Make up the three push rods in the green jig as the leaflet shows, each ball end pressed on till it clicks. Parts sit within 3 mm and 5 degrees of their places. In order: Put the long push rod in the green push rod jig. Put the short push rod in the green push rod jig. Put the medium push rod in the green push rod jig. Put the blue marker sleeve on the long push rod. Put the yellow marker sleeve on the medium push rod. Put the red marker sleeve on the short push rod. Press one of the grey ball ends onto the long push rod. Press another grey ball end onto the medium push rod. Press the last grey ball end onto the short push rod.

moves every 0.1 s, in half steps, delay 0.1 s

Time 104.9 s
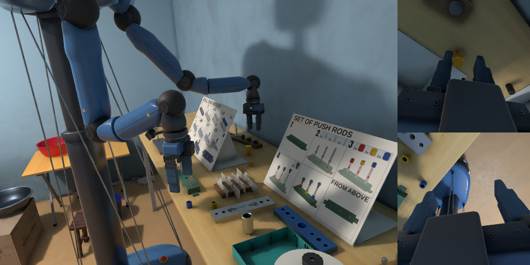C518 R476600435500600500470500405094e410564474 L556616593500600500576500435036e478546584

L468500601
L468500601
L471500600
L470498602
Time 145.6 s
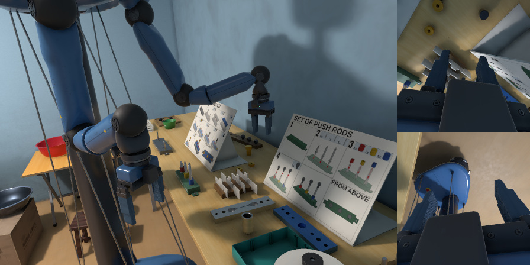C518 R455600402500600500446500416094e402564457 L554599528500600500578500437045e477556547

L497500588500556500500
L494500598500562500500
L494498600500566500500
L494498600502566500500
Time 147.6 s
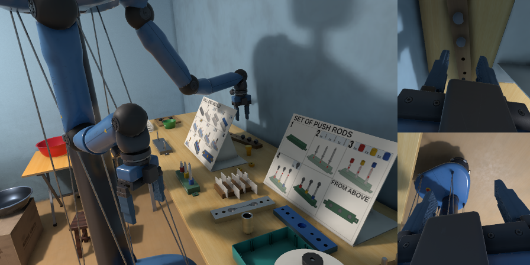C518 R456599403500600500446500416094e402564457 L547613627499600500403499477045e482550582

L501568506500504498500
L502554502502502500500
L500538500
L500518498
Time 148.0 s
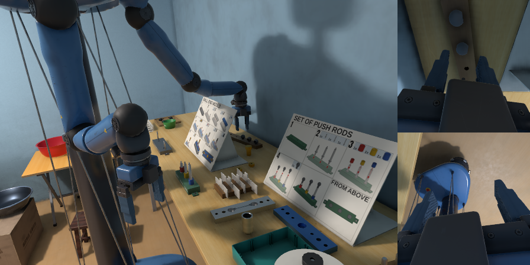C518 R456600403500600500446500416094e402564457 L547629629499600500402499482045e485547586

L500504498500500498500
hold
L498500500
hold
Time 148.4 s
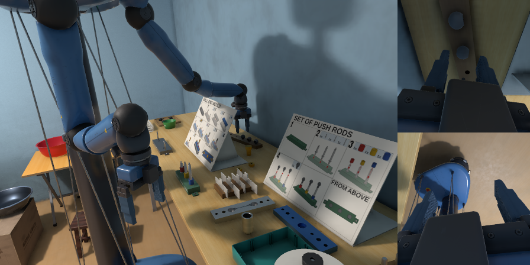C518 R456600403500600500446500416094e402564457 L547630629500600500402500482045e485547585

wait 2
L500500500
hold
L500500502
hold
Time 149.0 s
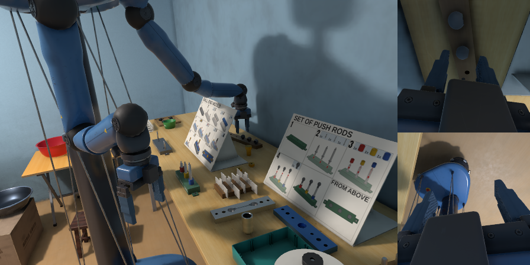C518 R456600403500600500446500416094e402564457 L547631629500600500402500482045e485547586

hold
L502518500
L504538502500500500495
L504542502
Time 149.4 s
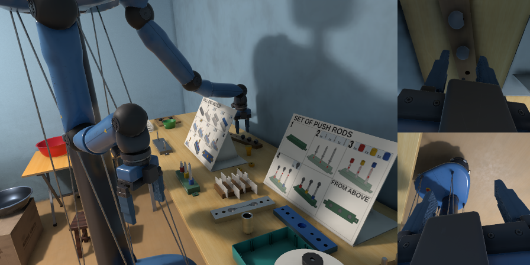C518 R455600403500600500446500416094e402564457 L547634629500600500402500482045e487545587

L502534502
L500520500500500500495
hold
hold
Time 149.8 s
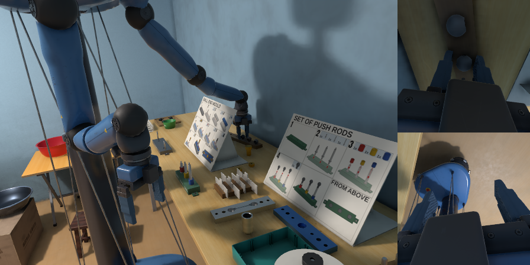C518 R456600403500600500446500416094e402564457 L548640630500600500402500482035e491541590

L500498500500500500495
hold
L500500500500500500495
hold
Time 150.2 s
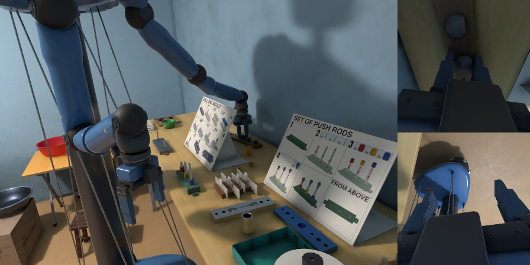C518 R455600403500600500446500416094e402564457 L548640630500600500402500482025e491541590

L500500500500500500495
hold
L500498500500500500495
hold
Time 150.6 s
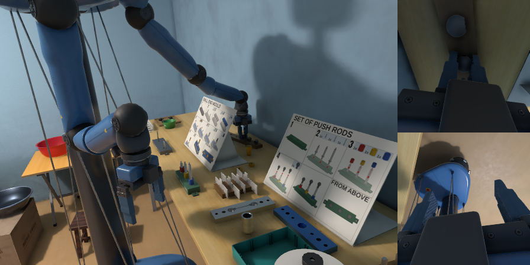C518 R456600403500600500446500416094e402564457 L548640630500600500402500482021e491541590

L500500500500500500495
hold
hold
hold
L500478500500500500490
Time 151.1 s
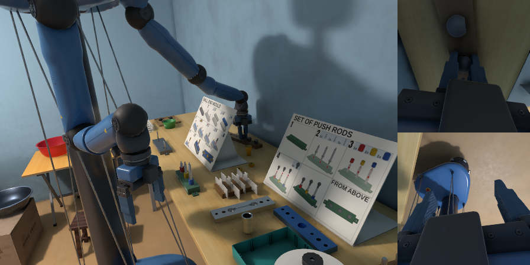C518 R456600403500600500446500416094e402564457 L548640630500600500402500482020e492541590

L500454500
L498428500
L498406498
L498394498
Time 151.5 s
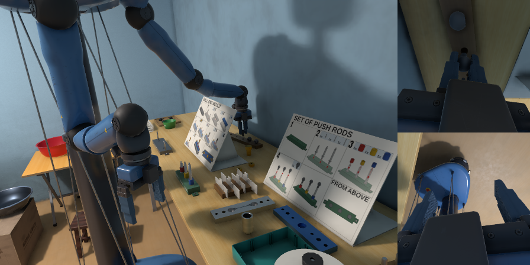C518 R456600403500600500446500416094e402564457 L548631630500600500402500482019e486546586

L501394494500498500500
L502400480
L503414458
L507440428500498502500
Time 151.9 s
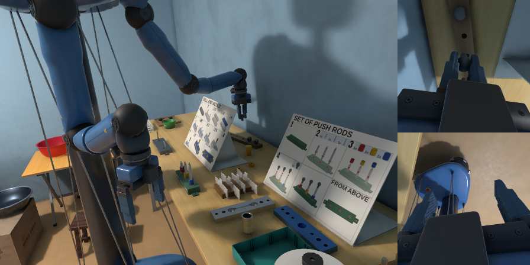C518 R455600403500600500446500416094e402564457 L548608628501600501402501481019e481550582

L508468404
L509486394500498502500
L509496390498496502500
L509500390498496500500
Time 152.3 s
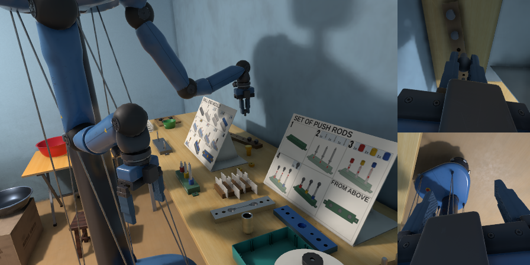C518 R456600403500600500446500416094e402564457 L550599609500600501402500480019e479554574

L509500392
L509500392498498500500
L509500390
L509500390500498500500
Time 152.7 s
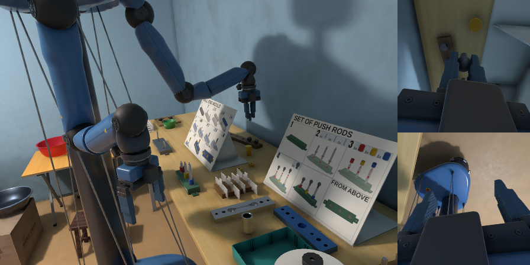C518 R456600403500600500446500416094e402564457 L552599585500600501403500478019e477556564

L507500392500496500500
L499500393
L489500394498498500500
L470500398498496500500
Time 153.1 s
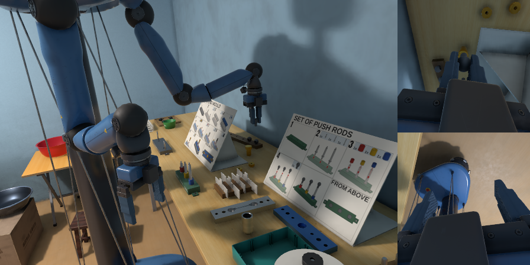C518 R456600403500600500446500416094e402564457 L554599560500600501403500476019e476557557

L453500406
L433500419498498500500
L418500431498496500500
L408500442
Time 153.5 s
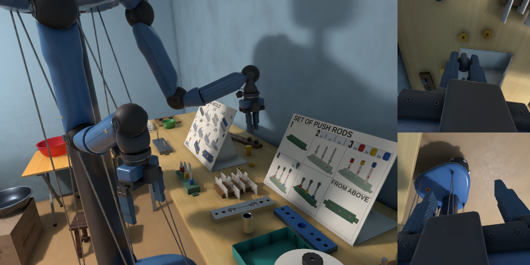C518 R456600403500600500446500416094e402564457 L545599539501600501404501473019e468560551

L403500452500498502500
L401500456500496502500
L401500456
L400500458500498502500
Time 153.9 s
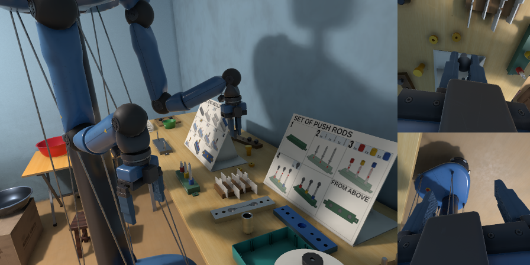C518 R455600403500600500446500416094e402564457 L524599527501600501404501471019e451563552

L400500458498498502500
L401500456498496502500
L401502456
L400502458500498502500
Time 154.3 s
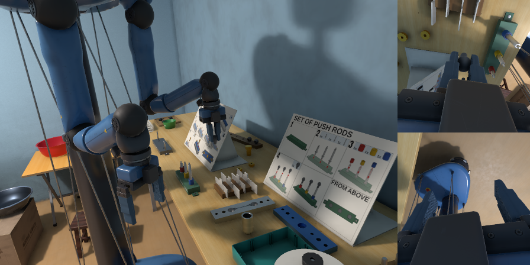C518 R455600403500600500446500416094e402564457 L502599517501600501405501469019e437564558

L404502458
L422516464498498502500
L443532473
L467538486
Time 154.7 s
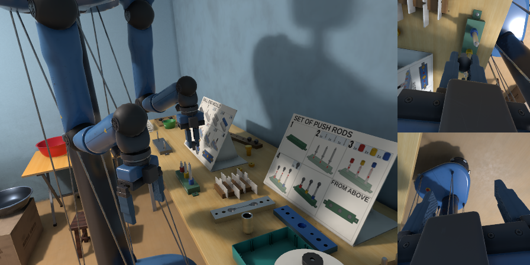C518 R455600403500600500446500416094e402564457 L482601507500600501406501467019e433563567

L489534495
L498520500500498500500
L500508500
hold
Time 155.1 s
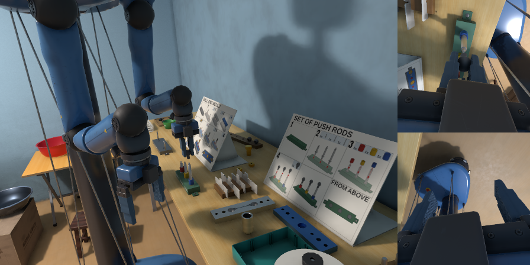C518 R456600403500600500446500416094e402564457 L477608506500600500406500466019e432562570

hold
L500498500
hold
L500498500
hold
L500498500
hold
